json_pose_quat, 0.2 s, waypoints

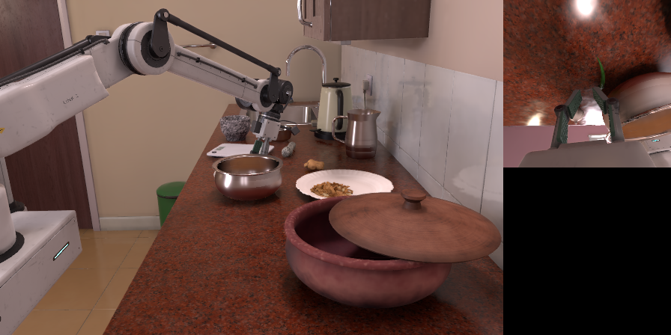R 515 661 33, -30 -21 -93, 42 -90 6, 24. Base. Camera 577 -679 452, -5 95 -30, 100 4 -4
{"arm": {"position": [0.515, 0.661, 0.033], "rotation": [0.071, 0.960, 0.208, -0.172], "gripper": 0.024}, "base": [0.000, 0.000, 0.000]}

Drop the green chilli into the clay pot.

{"arm": {"position": [0.533, 0.655, 0.033], "rotation": [0.072, 0.950, 0.234, -0.193]}}
